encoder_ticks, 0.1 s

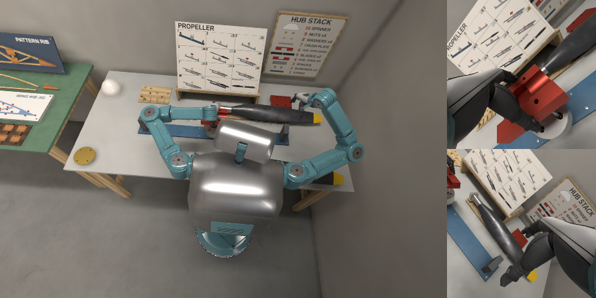R joints 93 66 -43 119 85 -97 34, 453 -292 355, 0 0 -100, 97 26 0, 96, tips 15 -12 123, 21 106 124, 4 106 125. L joints 95 42 -82 131 49 -95 85, 474 133 200, 8 1 -100, -100 -2 -8, 96, tips 15 6 125, 21 -112 120, 4 -110 123. Torso joints 273. Base. Camera -271 63 1199, 47 0 -88, 8 -100 4
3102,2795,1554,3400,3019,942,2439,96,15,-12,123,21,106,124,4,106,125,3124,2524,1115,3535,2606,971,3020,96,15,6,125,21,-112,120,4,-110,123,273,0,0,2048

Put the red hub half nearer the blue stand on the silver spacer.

3101,2796,1554,3401,3020,943,2439,96,15,-12,123,21,106,124,4,106,125,3115,2525,1110,3539,2593,972,3024,86,17,-26,127,20,-87,126,4,-97,124,273,0,0,2048
